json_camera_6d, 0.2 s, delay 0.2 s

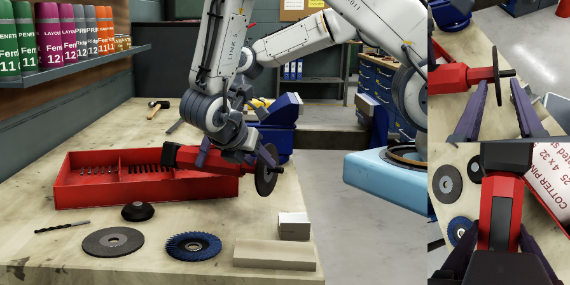R -14 48 1040, -36 93 5, 50 14 86, 55. L 95 40 925, 44 39 81, 85 10 -52, 36. Camera 444, 0 -96 -27
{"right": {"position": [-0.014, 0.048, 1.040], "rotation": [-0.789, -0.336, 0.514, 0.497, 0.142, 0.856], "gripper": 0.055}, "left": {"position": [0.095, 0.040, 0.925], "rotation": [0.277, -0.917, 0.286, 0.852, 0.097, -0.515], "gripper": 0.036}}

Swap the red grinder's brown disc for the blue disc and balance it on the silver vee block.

{"right": {"position": [-0.014, 0.044, 1.039], "rotation": [-0.789, -0.334, 0.515, 0.497, 0.144, 0.856], "gripper": 0.045}, "left": {"position": [0.096, 0.040, 0.925], "rotation": [0.272, -0.918, 0.288, 0.856, 0.094, -0.508], "gripper": 0.000}}
